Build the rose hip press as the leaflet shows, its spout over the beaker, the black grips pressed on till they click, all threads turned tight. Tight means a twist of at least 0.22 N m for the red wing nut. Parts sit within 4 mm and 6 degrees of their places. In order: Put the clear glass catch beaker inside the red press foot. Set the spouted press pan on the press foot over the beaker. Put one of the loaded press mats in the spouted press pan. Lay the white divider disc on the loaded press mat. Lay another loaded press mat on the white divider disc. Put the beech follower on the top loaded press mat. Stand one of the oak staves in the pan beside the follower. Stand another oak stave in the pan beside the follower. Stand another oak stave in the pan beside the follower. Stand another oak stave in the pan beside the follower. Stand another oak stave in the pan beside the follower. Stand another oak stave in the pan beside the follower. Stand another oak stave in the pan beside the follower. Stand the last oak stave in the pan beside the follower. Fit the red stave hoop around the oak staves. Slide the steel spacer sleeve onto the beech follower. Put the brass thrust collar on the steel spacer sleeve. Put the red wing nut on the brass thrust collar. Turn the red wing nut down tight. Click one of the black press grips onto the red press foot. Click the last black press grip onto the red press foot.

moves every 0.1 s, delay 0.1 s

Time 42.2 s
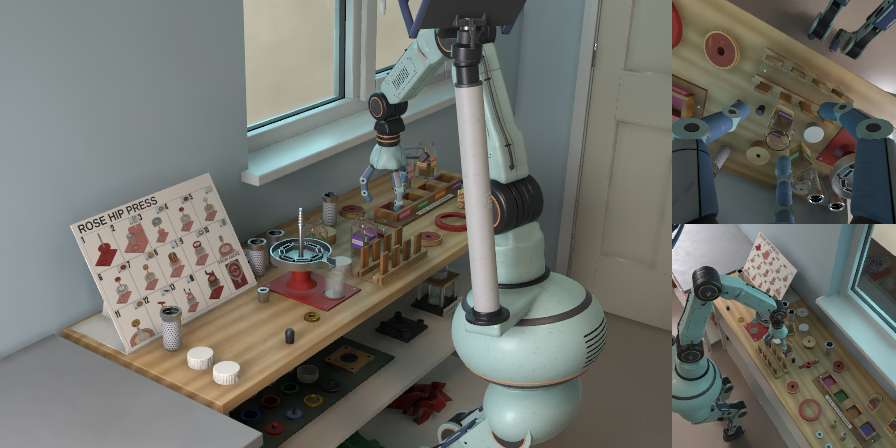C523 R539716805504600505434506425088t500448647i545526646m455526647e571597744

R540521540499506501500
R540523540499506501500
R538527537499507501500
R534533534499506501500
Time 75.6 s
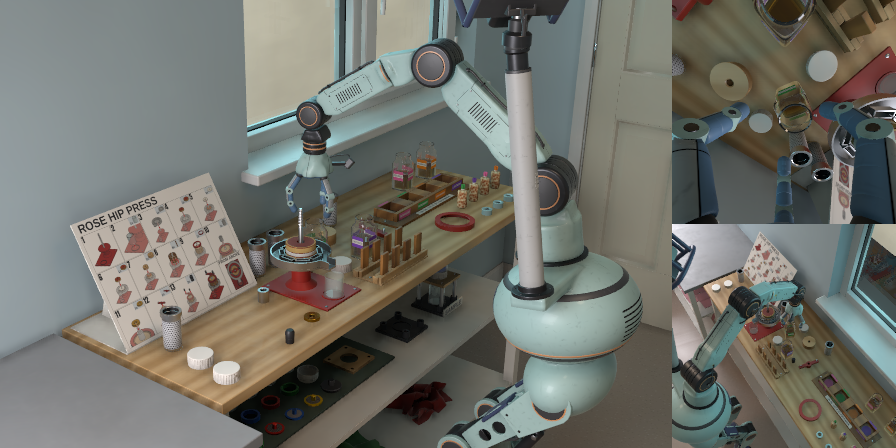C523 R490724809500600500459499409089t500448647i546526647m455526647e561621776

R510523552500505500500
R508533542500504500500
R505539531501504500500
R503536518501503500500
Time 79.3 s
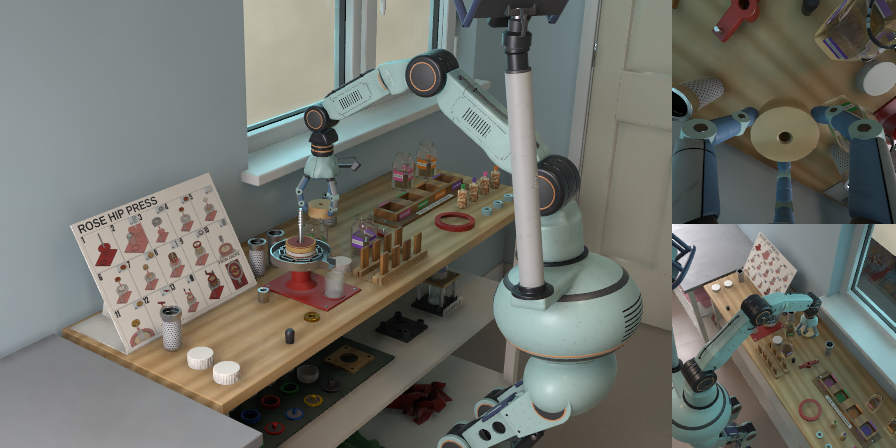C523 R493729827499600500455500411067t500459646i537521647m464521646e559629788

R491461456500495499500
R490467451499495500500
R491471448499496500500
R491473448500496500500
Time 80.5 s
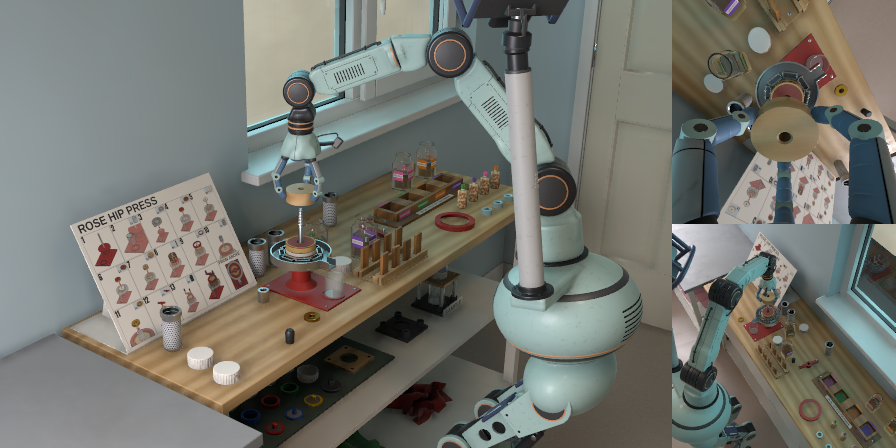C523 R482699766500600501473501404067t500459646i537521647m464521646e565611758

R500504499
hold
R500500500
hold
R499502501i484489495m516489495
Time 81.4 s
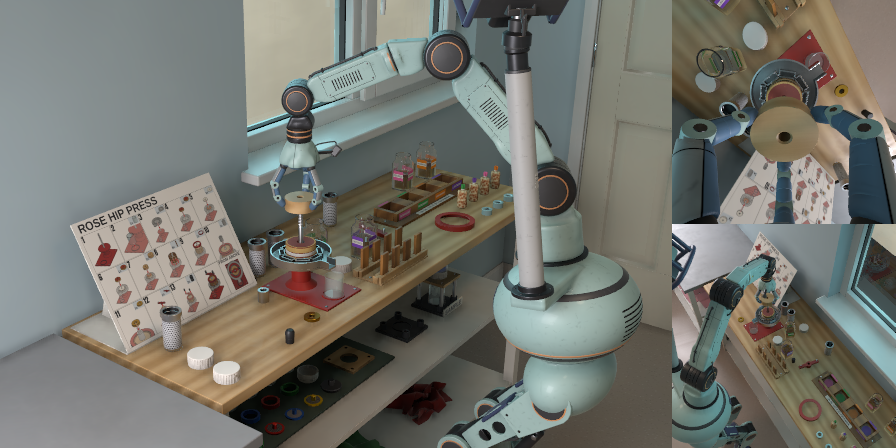C523 R481703765500600500474500404067t500459646i537520646m464521646e564612758

R500510500
R500517500
R500525500
R500532500
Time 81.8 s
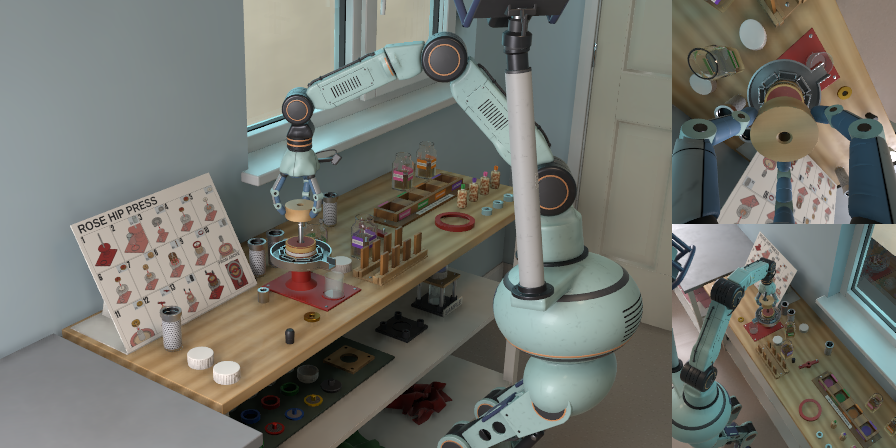C523 R481709765500600500474500404067t500459646i537520646m464521646e562613758

R500535500
R500529500
R500521500
R500511500
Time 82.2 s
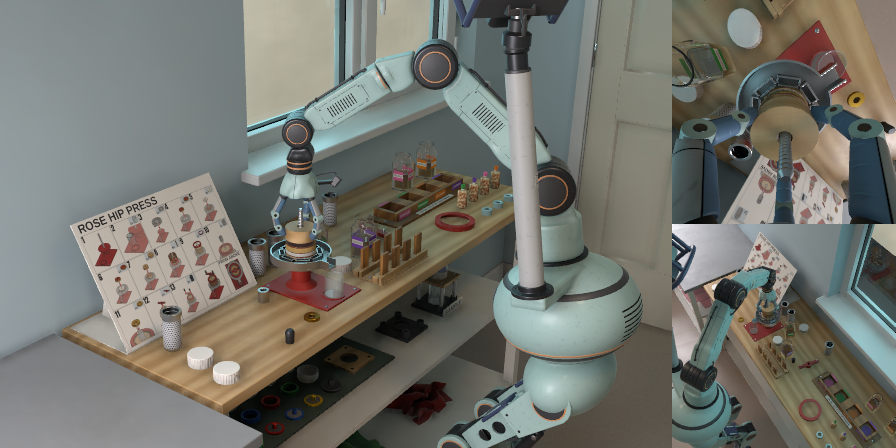C523 R482721765500600500473500404067t500459646i537520646m464521646e558617759

R500504500
Ri483491495m515489496
hold
Ri483491496m514489496
Rt500506501i490494500m508493500
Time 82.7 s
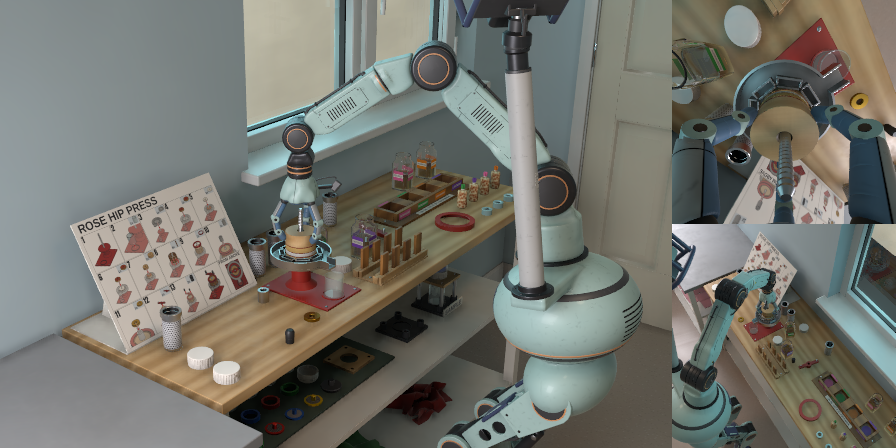C523 R482724765500600500473500404067t500459646i537521646m464521646e557618759

Rt500489504i504502503m495502503
Rt500470503i520512503m480512503
Rt500462499i533520499m467520499
Rt500473497
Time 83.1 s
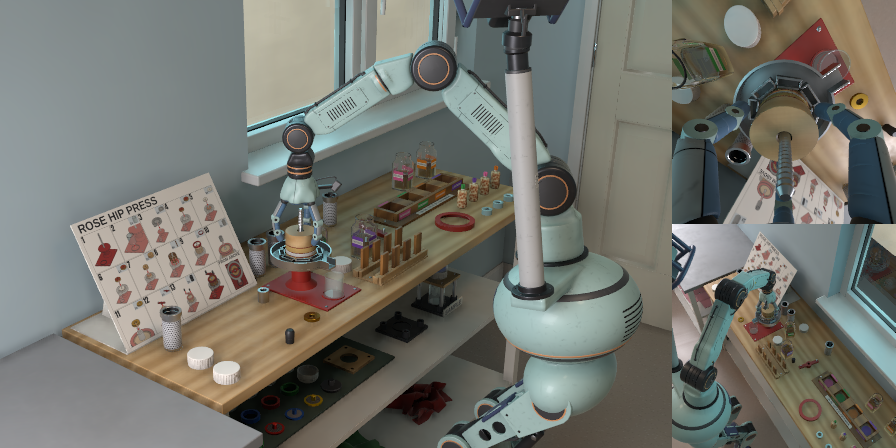C523 R482724765500600500473500404096t500440651i547527650m453526650e557618759

R500500500t500487497m483511496
Rt500494498i506504498m494504498
Rt500497499
Rt500497499
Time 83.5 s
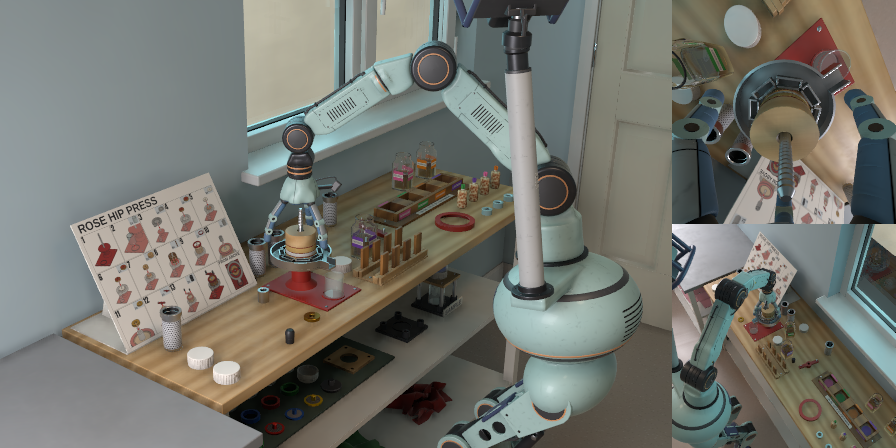C523 R482724765500600500473500404142t500419647i570541647m430540647e557618759

R500499500t500504500i496497500m505497500
R500489500t500514500i490494500m511494500
R502479501500503500500t500513500i490494500m510494500
R511476507500514500500t500510500i491495500m510494500
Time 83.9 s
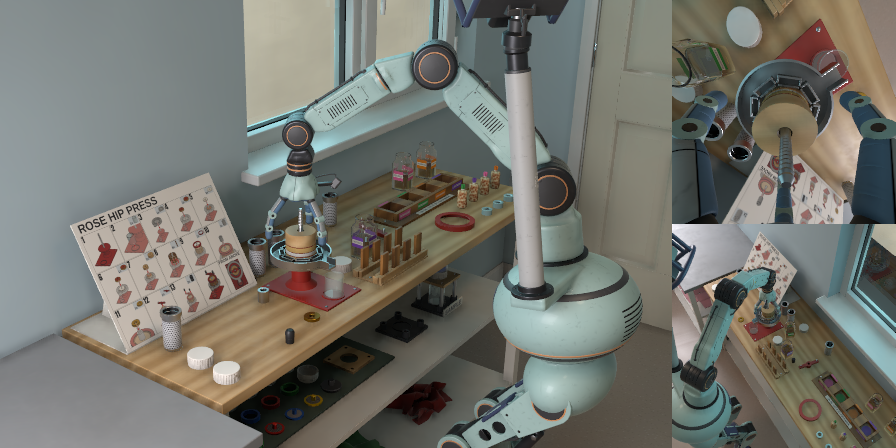C523 R481721765500600500473500404130t500427647i563537647m437536647e558618759

R520477513500525500500t500506500i491495500m510494500
R526481516500530500500t500505500i491494500m510494500
R528486517500532500500t500505500i491495500m510494500
R528489518500532500500t500506500i491495500m510494500
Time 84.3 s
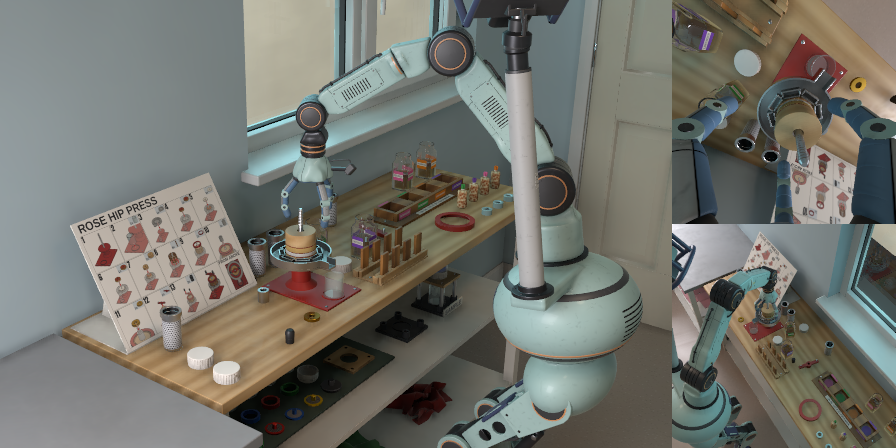C523 R491712771500600500439500421107t500436647i553530647m449529647e566610760

R527490518500532499500t500508500i490495500m510494500
R527491517500531499500t500508500i490494500m510494499
R525492516500528500500t500509500i490494497m510494494
R516495510500517500500t500508500i490494493m511494490
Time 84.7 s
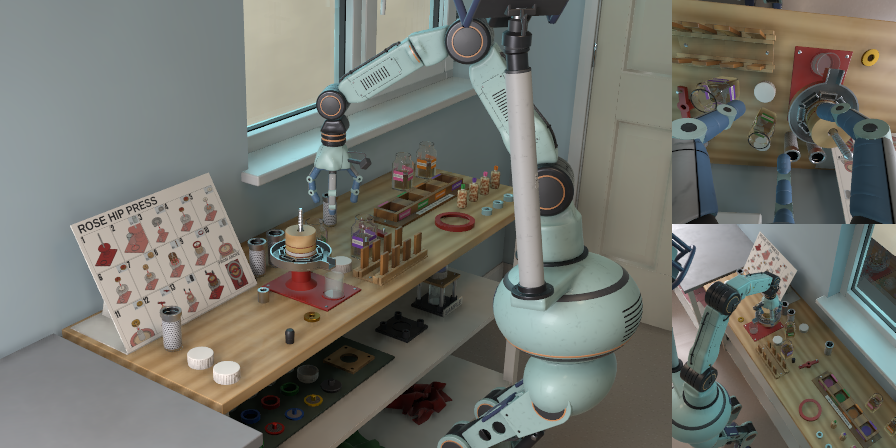C523 R503708779500600500409499458083t500445647i542524647m460523646e576604762

Rt500508500i490494489m511494488
R499500500500501499500t500510496i490494488m510495491
Rt500512492i490494492m509495495
R500500500t500512489i491495496m508495498
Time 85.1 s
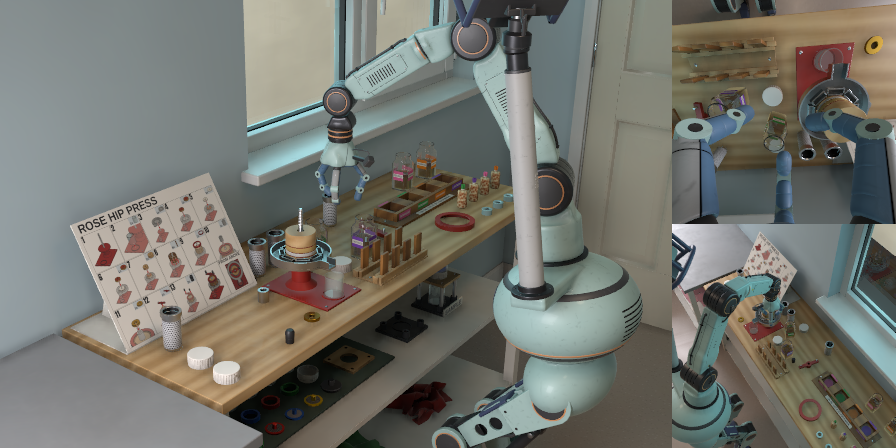C523 R505707780500600500405500468055t500456645i528516635m474515634e579602763

Rt500512489i492496499m505497499
Rt500510493i495497500m503498500
Rt500508497i497498500 B500505500
Rt500506499 B499512499
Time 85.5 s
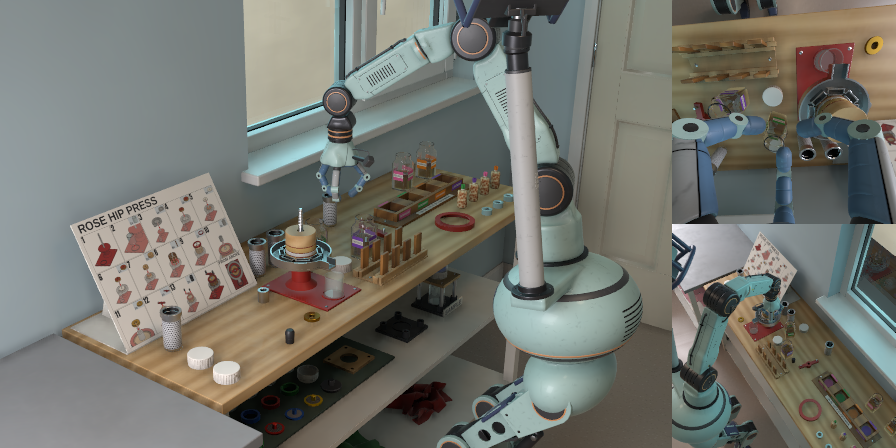C523 R505707780500600500405500468035t500470633i520512633m480512632e579602763

Rt500505500 B498520498
Rt500497501i499499499m501499499 B498526498
Rt500503500i500500499m501500500 B498527499
Ri501500500 B498524499
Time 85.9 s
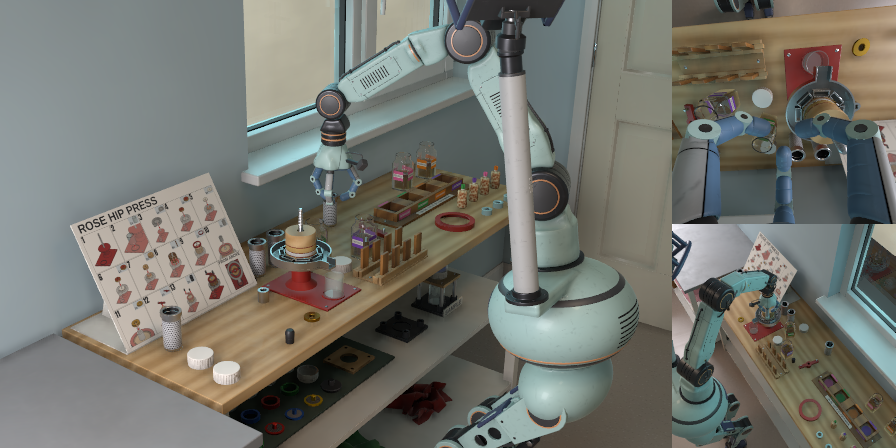C523 R500707773500600500405500468031t500474633i519511632m481511632e575602756

Ri500500501 B499518499
B500509499
hold
hold
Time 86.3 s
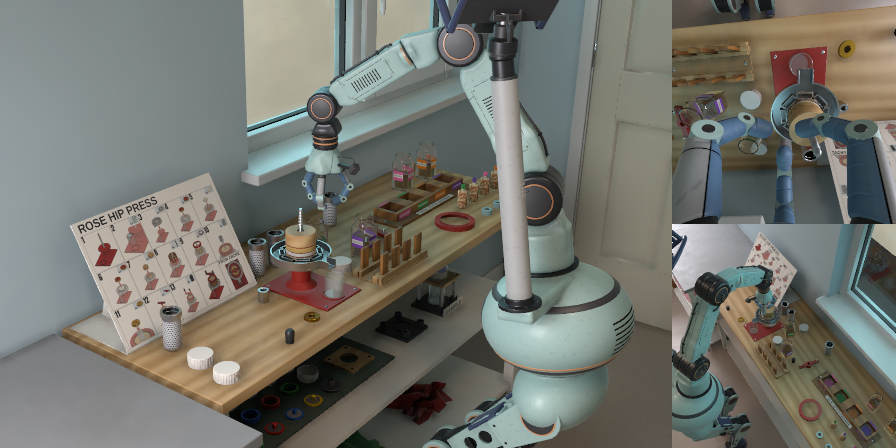C523 R496707767500600500405500468028t500478633i519511633m481511633e571602749

hold
hold
hold
hold
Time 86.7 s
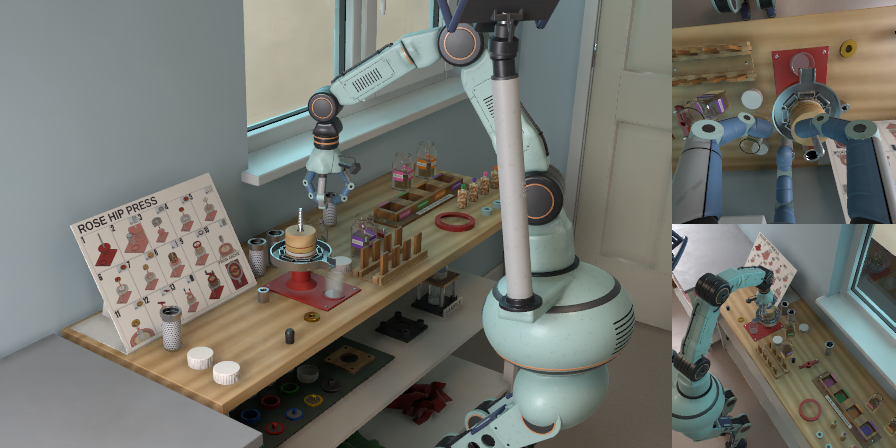C523 R497707768500600500405500468028t500478633i519511633m481511633e571602750

R507509505500508500500
R515519509500517500500
R521526513500524500500
R524531515500529500500
